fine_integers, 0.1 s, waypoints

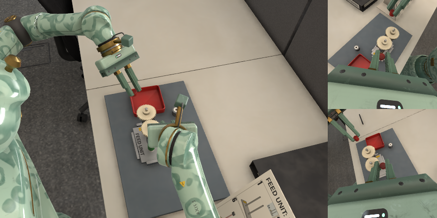R 535 -41 200, 36 62 -70, 86 -50 0, 17. L 527 119 189, 8 -71 -70, -99 -11 -1, 17. Camera 264 -371 866, 35 46 -81, 82 -57 3
53467,-4053,20026,-22444,-12891,-9419,1682,52659,11907,18865,18648,-16740,7878,1666

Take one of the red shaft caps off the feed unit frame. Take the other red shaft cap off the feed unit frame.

54533,-6023,17026,-22397,-13046,-9314,0,52496,16901,16865,18627,-16766,7867,0
